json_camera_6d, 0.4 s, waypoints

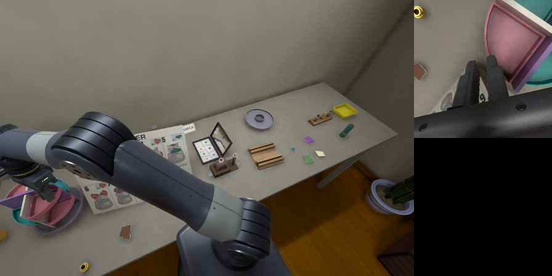R -514 188 563, -7 81 59, -95 -24 21, 12. Base. Camera 760, 0 -62 -78
{"arm": {"position": [-0.514, 0.188, 0.563], "rotation": [-0.315, 0.539, -0.781, -0.946, -0.243, 0.214], "gripper": 0.012}, "base": [0.000, 0.000, 0.000]}

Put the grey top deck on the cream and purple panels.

{"arm": {"position": [-0.440, 0.122, 0.548], "rotation": [-0.402, 0.538, -0.741, -0.913, -0.294, 0.282], "gripper": 0.055}, "base": [0.000, 0.000, 0.000]}
